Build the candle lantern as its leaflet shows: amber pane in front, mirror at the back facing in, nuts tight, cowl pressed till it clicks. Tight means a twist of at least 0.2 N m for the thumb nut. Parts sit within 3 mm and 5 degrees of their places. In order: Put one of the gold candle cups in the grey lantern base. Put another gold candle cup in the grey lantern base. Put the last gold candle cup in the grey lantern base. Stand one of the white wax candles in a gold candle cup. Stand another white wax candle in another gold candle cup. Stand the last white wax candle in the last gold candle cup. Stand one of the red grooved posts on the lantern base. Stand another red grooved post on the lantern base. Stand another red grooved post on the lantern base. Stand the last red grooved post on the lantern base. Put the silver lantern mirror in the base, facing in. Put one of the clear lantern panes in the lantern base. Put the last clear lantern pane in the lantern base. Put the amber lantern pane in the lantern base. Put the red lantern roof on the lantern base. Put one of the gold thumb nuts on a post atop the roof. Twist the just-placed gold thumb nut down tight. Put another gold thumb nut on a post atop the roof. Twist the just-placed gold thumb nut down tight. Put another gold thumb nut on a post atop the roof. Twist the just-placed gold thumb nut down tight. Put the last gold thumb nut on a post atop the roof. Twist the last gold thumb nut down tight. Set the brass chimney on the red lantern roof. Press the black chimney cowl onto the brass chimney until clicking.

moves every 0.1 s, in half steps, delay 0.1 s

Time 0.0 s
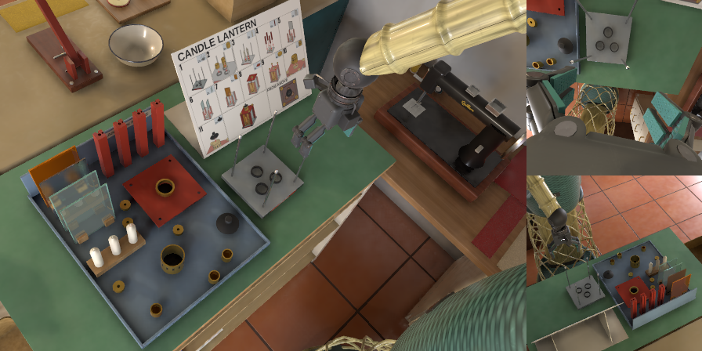C558 R563700395500600500583500555112e633551359

hold
B502500505
B506500518
B510500534
R494502500 B514501549
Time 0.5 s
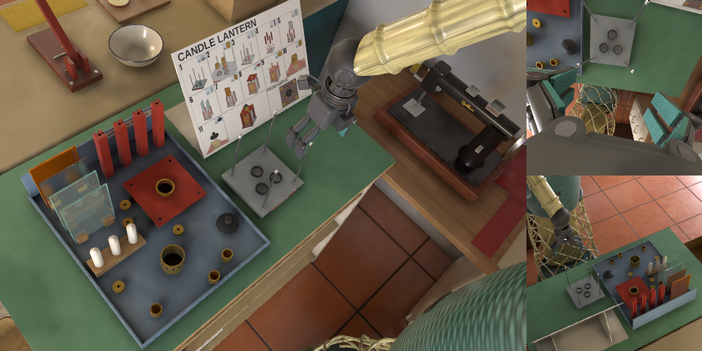C558 R558700394500600500581500558112e631551360

B518501559
R497500497 B520501563
B519501563
B518501558
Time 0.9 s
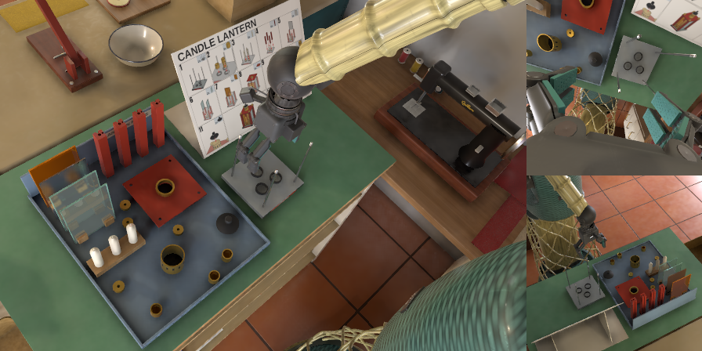C558 R530700383501600500569500572112e610551363

B515501548
B510500532
B505500515
R506498501
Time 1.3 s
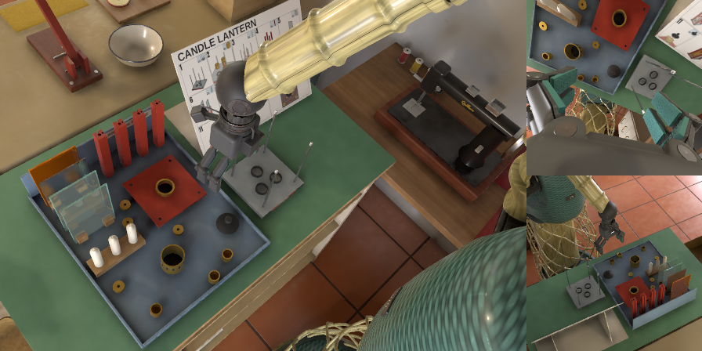C558 R512700373501600500560499580112e592551363

R506498501
hold
hold
hold
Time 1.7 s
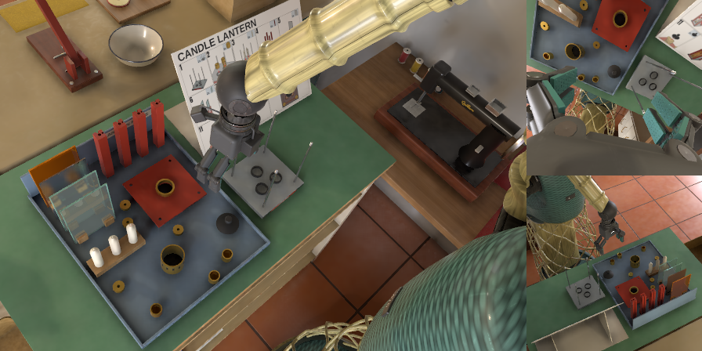C558 R512700373501600500560500580112e591551363

hold
R505512487500502500491
R507530473500506500474
R508550461500508500500
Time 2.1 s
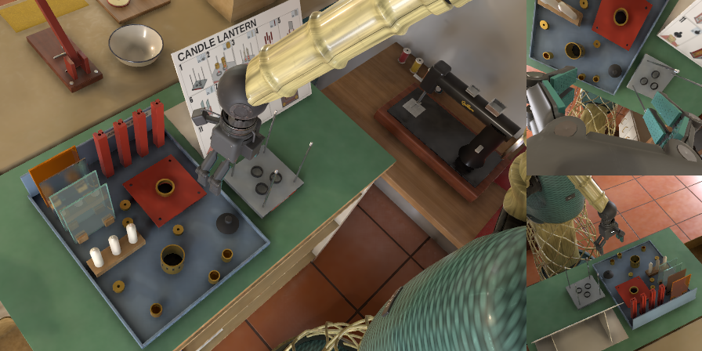C558 R514702372501600500561500579108e590552363

R512566451500510500468
R515576448500512500500
R515576448500512500479
R514576450500510500500
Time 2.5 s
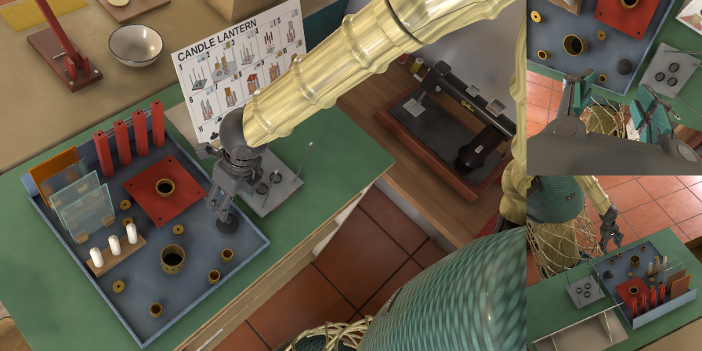C558 R516717361501600500567500574065e580555356

R514572454500508500500
R509544471500506502500e470522505
Re499510539
Re510504550
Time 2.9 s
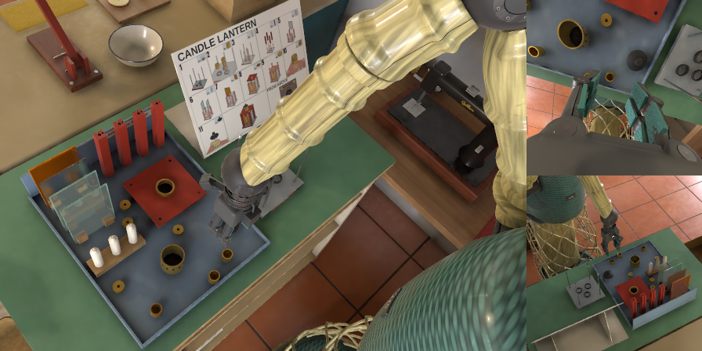C558 R518729353501600500571499570053e569562350

Re511506548
Re511508548
R499500498e510510550
Re510512552
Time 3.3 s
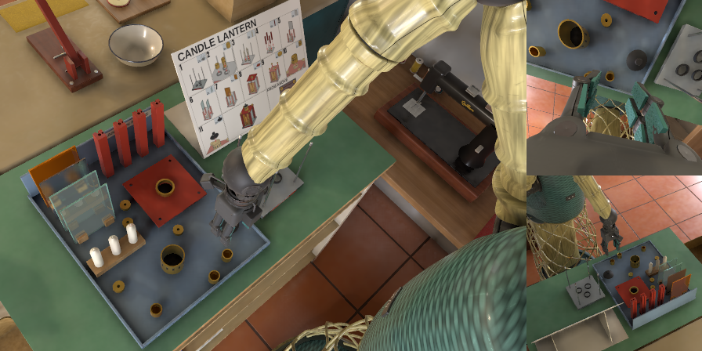C558 R519729353500600500571500570053e571563361

R502504500500500500491e504514548
R502534490500502500500e473526516
R506570477500504500493e440542483
R503580478500504500500
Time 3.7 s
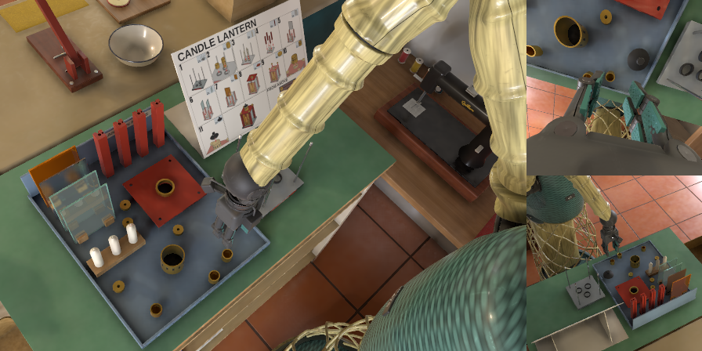C558 R520737351500600500572500569042e566569368

R501570488
R503546497500502500500
R504526501
R500510500
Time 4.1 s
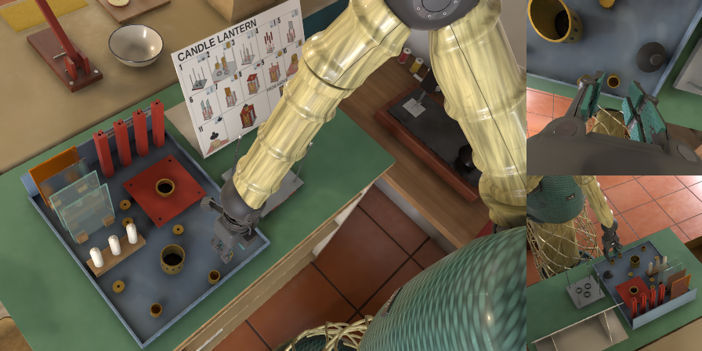C558 R520748350501600500573500568042e557576363

R499504498
hold
hold
hold
R500520498
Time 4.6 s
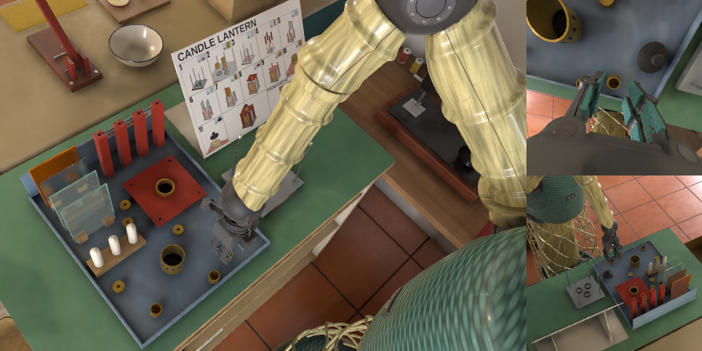C558 R520749349501600500573500568042e555577362

R499540498500498500500
R499546498
R498540500
R502528500
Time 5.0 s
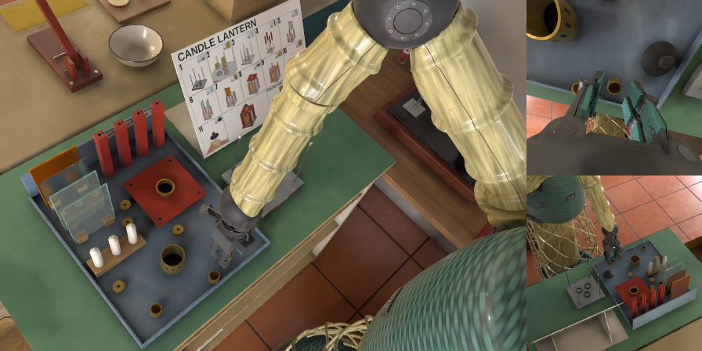C558 R520756349501600500573500569042e550582360

R502514500
R500506500
hold
hold
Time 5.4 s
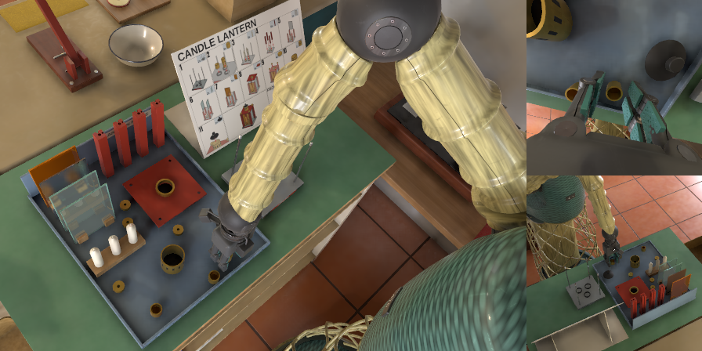C558 R520760349501600500573500569042e547585358

R500498500500500500476
hold
hold
hold
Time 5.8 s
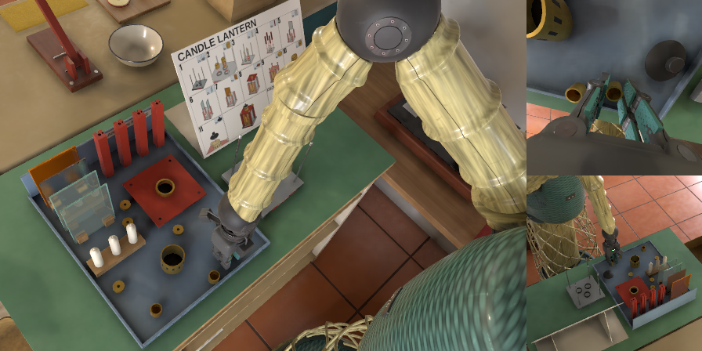C558 R520760349501600500573500569023e547585358

R500498498
R500482498500500500494
R500464500
R502458500
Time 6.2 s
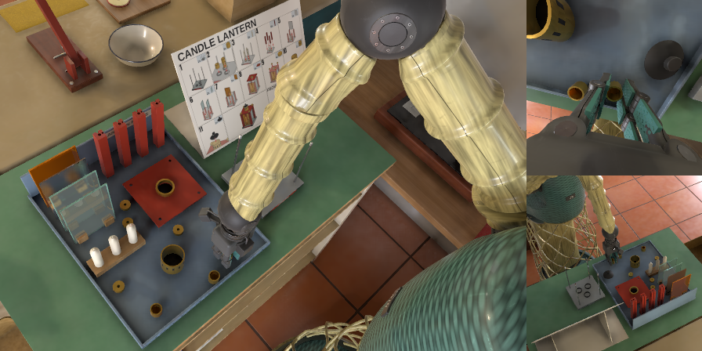C558 R520757349501600500573500569022e548584358

R502464499
R500480500
hold
hold
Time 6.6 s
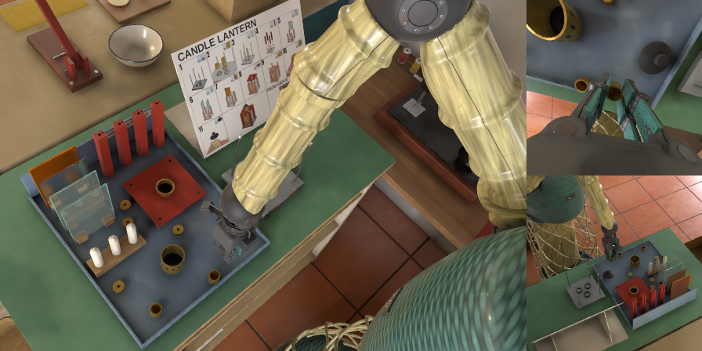C558 R520751349501600500573500569022e553578360

hold
R500472500e523482516
R500442500e549460527
R502416507e571446536
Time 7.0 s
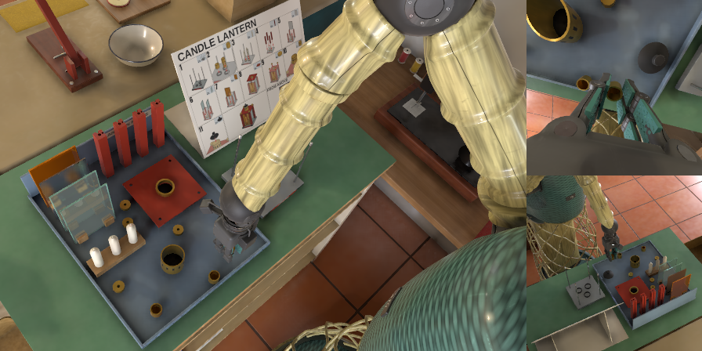C558 R520745349500600500573500569022e559574363

R506404516e587444546
R510402527e597446557
R514406543e601454560
R518418560e598466563
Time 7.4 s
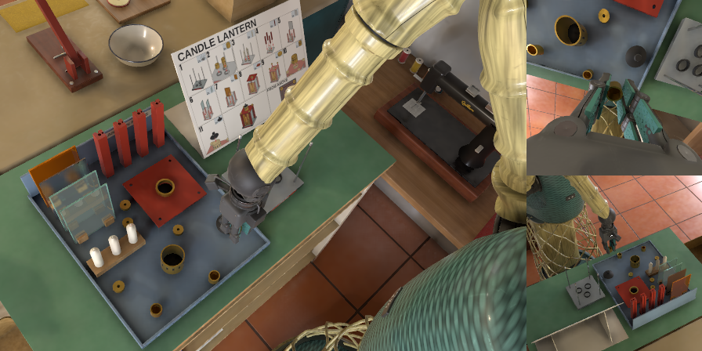C558 R521727354500600500573500569022e573564371

R523432574e595476567
R524448584500498498500e587488565
R526464593e578496561
R529478598e568502560
